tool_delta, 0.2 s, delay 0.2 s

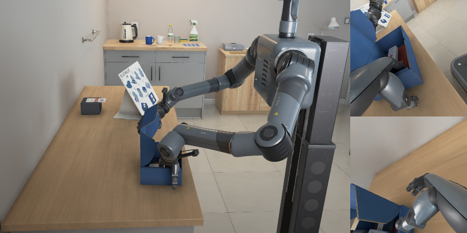R -100 600 1514, 5 39 -92, -94 33 9, 73, tips 17 2 124, 28 91 125, 6 91 124, -17 91 121. L 9 698 1208, 8 100 -4, 20 -5 -98, 45, tips 17 -16 124, 26 -78 125, 6 -77 124, -15 -78 121. Base. Camera 1519, 1 34 94, 100 -3 0

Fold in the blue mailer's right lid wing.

R500503501500500500476t500512500i499489500m500488500r501489500 L506504465497492512506t500500500i500500500m500491503r500500500 B500500500
